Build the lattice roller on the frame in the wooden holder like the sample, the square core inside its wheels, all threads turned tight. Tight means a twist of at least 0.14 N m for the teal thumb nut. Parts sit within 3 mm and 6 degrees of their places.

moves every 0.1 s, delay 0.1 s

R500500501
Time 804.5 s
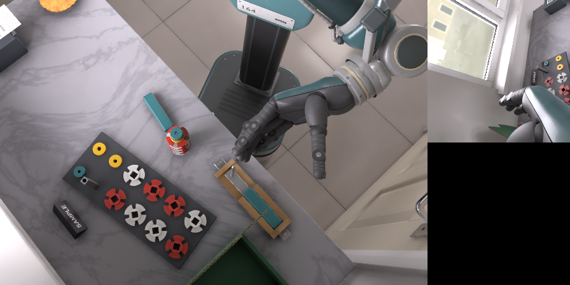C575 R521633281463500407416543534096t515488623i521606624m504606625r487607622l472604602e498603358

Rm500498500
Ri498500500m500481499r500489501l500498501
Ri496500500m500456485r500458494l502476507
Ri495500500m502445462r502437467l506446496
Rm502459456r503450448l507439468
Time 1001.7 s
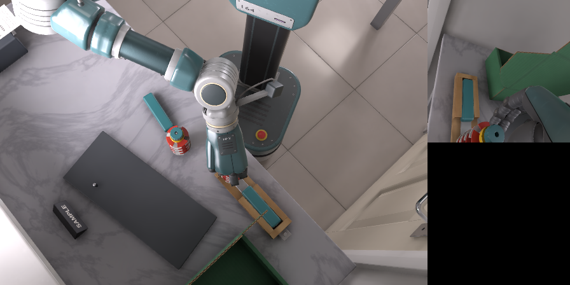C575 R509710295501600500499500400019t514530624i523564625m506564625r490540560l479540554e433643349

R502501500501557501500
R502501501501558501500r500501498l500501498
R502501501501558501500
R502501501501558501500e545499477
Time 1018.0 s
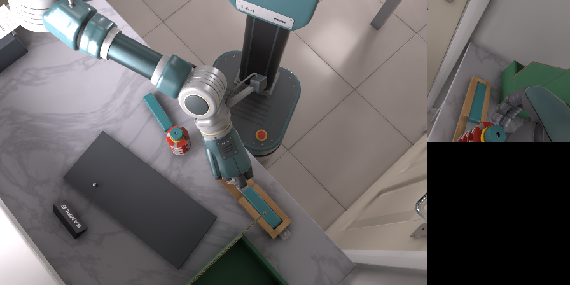C575 R510711294500600500550500413034t514523624i524572625m506571625r490540566l478539559e427647354

hold
R501501501500498500500
hold
Rt501501500m500499500
Rt501507500i500495500m500493500
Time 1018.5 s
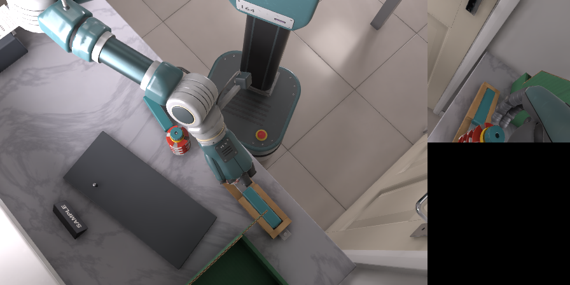C575 R510711294501600500562499422034t515523624i524572625m506571625r490540566l478539560e424650356

R501500500500501500500t500511500i500489500m500488500
Rt500510500i500489500m500493500
Rt500499500i500496500m500499500
R501500500500502501500t500503499m500497499
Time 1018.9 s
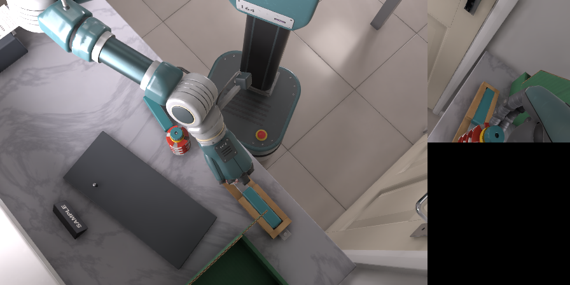C575 R510710294501600500562499421020t515528625i524563625m507565626r490540566l478539560e424650356

R501501500500505500500t501512496i499497498m499492497r500500498l501500499
R501500501500510500500t502521494i499492498m499489496r500500497l501500497
R501500501500513500500t502525491i498490497m499487494
R502500501501515501500t503524492r500500497l500500497e506491497
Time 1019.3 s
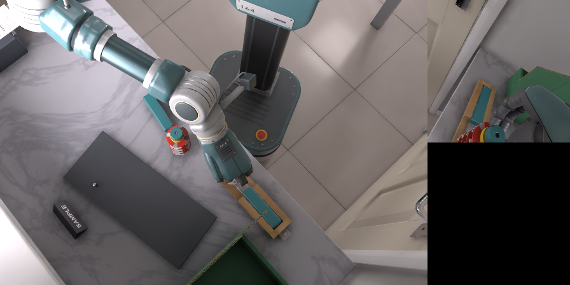C575 R509711294501600500554499416018t514530624i524562625m506564626r490540564l479540558e425649355

R502500501501515500500r500500497
R502500501500512500500t505523492r500500497l500500498
R501500501500509500500i499492497r500500497l501501498
R501500500500506501500
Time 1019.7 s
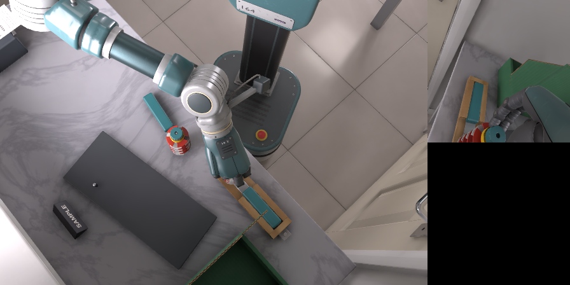C575 R510711294501600500536500407017t512530624i524561625m506564626r490540560l479540555e427646354

R501500500500505501500t507523492m500486494r500501497l500501498
R501500501500505501500
R502500501500505500500
R502500501500505500500r499501498l500501498
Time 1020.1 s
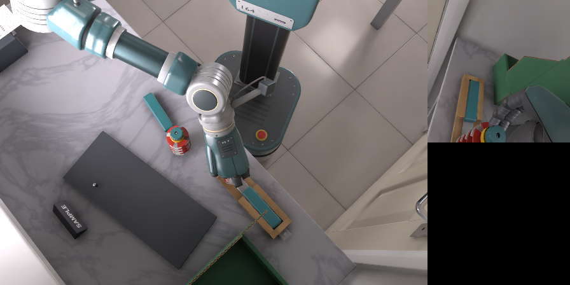C575 R510711294500600500529500404017t512530624i524561624m507564626r491541558l479541553e428645353

R501500500500499500500
hold
Rt508524492r500502499
hold
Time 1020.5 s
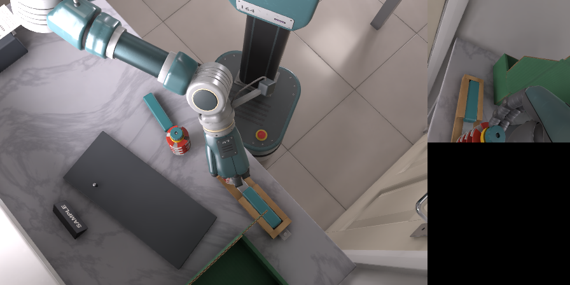C575 R509711294501600500530500405017t513530624i524561624m507564626r490543556l478542551e428646353

hold
R501500501500503501500
R501499501500506501500t509524491
R501499501500509501500
R501499501500511500500
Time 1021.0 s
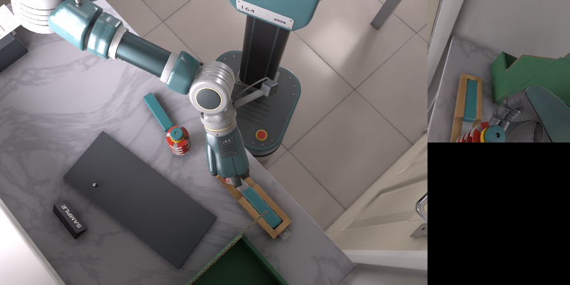C575 R509711294500600500524500403017t513531624i524561625m507565626r490543555l478542551e429645352

R501500501500512500500
R501500500500512501500
R501499500500512501500t509523492i497490497m498485494
R501500501501511500500
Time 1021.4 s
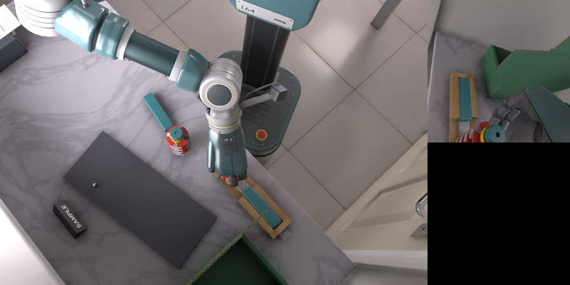C575 R509711294499600500508500400017t513531624i524562625m507565626r490543555l478542551e432643350

R501500501500510500500
R501500501500508500500
R501500501500505501500t511523492
hold
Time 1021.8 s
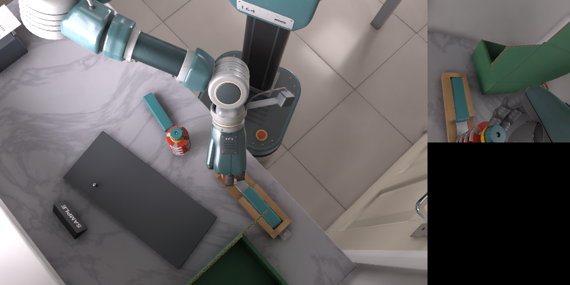C575 R509711294500600500498500400016t513531624i524562625m505564626r490543555l478542551e434643348

hold
R501500501500504500500
R501500501500507500500
R501500501501510500500
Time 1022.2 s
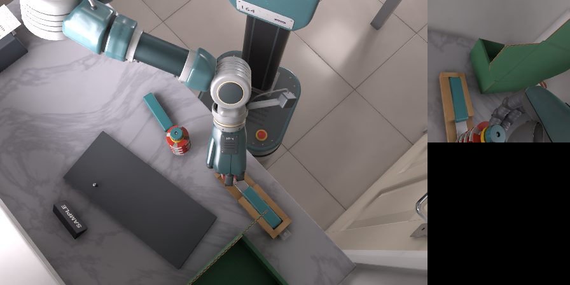C575 R509711294500600500493500400016t513531624i524562625m505564626r490543555l478542551e435642348

R501500501501512500500
R501500501500513500500t512522492i497489496e513494493
R501500501500513501500
R501500501500512501500t515523492
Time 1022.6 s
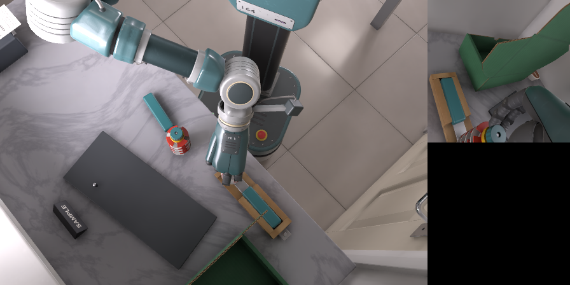C575 R510711294500600500477500403016t511531624i524561625m505565626r490543555l478542551e439640345

R500500501501509500500
R500500501501506500500
hold
hold
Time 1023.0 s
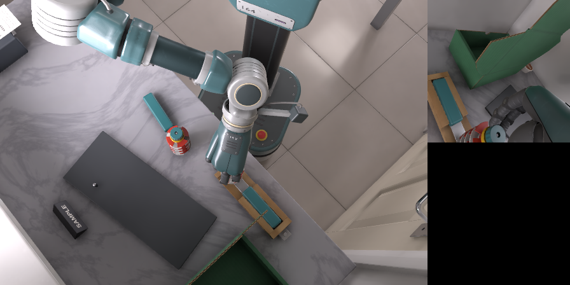C575 R509711294500600501470500405017t512530624i524562625m505563625r490543555l478542551e441640344

Rt514524491m500489495
hold
R501500501500504500500
R501500501500507500500
R502500501500511500500
